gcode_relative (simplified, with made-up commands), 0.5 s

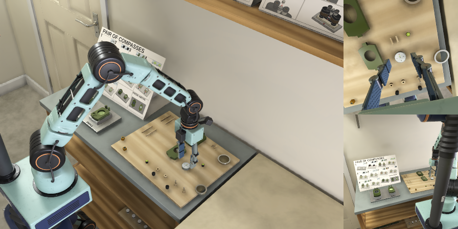R 477 -196 66, 0 0 -100, -6 -100 0, 57. Base. Camera -271 -859 1147, 53 54 -65, 72 -69 2

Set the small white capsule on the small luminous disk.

G91 G1 X-0.2 Y0.0 Z-6.4 A-0.2 B0.4 C2.0 S43.5
